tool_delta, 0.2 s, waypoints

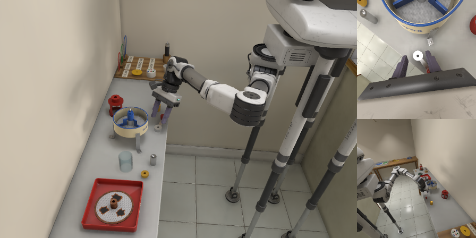R -26 734 907, -28 91 -30, -75 0 66, 46. Camera 801, 5 63 78, 100 -7 0

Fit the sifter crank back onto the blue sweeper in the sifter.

R499500502500500500500
